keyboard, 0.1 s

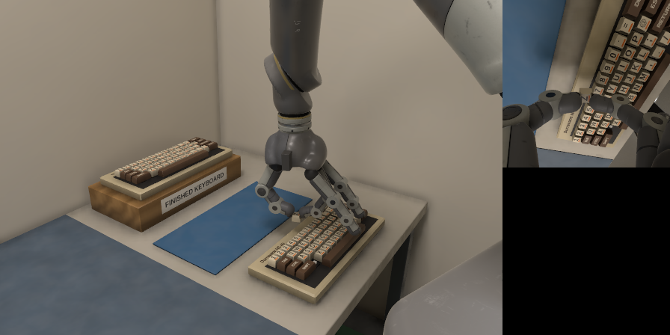R 87 431 741, 6 100 -2, 94 -6 -34, 9, tips 0 -18 158, 30 113 166, 0 14 160, -30 113 166. Camera 497, 0 41 91, 100 0 0

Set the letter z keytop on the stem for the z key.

> d4 s24 e4 x4
